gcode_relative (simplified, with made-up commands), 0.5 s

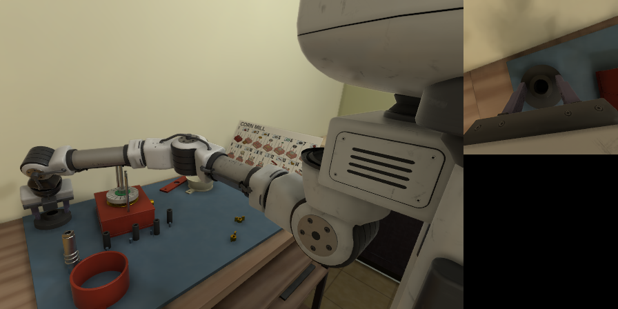R 947 273 945, 49 -6 -87, -12 -99 0, 59. Base. Camera 140 353 1362, 65 -69 -30, -71 -70 7

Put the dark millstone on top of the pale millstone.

G91 G1 X0.0 Y0.1 Z3.0 A0.0 B0.0 C0.0 S34.4
